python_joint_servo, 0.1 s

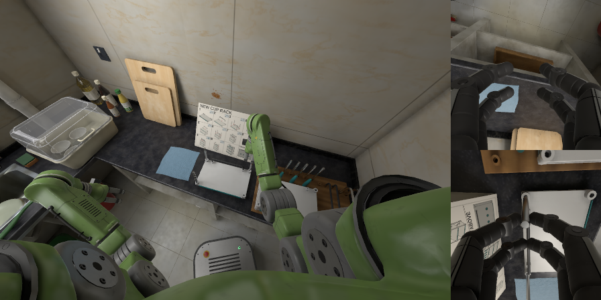R joints 2 -4 51 64 122 145 -33, 514 -211 176, 0 0 -100, -90 44 0, 7, tips 19 -12 147, 18 11 147, -18 7 144, -18 -5 144. L joints 44 -10 40 93 126 156 -30, 397 436 205, 22 -6 -97, 26 96 0, 32, tips 18 24 146, 18 -24 147, -18 -24 147, -18 24 147. Torso joints 800. Base. Camera 105 -11 858, 57 -9 -81, -16 -99 0
right.servo_j([0.031, -0.076, 0.898, 1.118, 2.137, 2.525, -0.584])
right.gripper.move(0.007)
right.move_thumb(0.019, -0.012, 0.147)
right.move_index(0.018, 0.011, 0.147)
right.move_middle(-0.018, 0.007, 0.144)
right.move_ring(-0.018, -0.005, 0.144)
left.servo_j([0.769, -0.172, 0.701, 1.617, 2.194, 2.718, -0.522])
left.gripper.move(0.032)
left.move_thumb(0.018, 0.024, 0.146)
left.move_index(0.018, -0.024, 0.147)
left.move_middle(-0.018, -0.024, 0.147)
left.move_ring(-0.018, 0.024, 0.147)
torso.move(0.800)
base.move(0.000, 0.000, 0.000)

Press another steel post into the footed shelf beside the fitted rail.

right.servo_j([0.031, -0.074, 0.888, 1.122, 2.145, 2.515, -0.578])
right.gripper.move(0.000)
right.move_thumb(0.019, -0.004, 0.143)
right.move_index(0.018, 0.000, 0.142)
right.move_middle(-0.018, 0.003, 0.142)
right.move_ring(-0.018, -0.001, 0.142)
left.move_thumb(0.018, 0.024, 0.147)
